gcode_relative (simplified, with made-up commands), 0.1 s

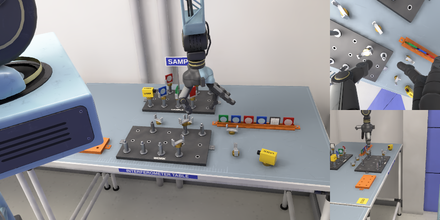R 636 405 137, 4 -1 -100, 97 -24 4, 67, tips 0 -46 176, 30 125 157, 0 44 178, -30 121 160. Base. Camera 131 -454 737, 33 79 -52, 90 -43 -10

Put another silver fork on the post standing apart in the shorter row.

G91 G1 X13.8 Y-6.6 Z-6.6 A0.0 B0.1 C-4.0 S68.2
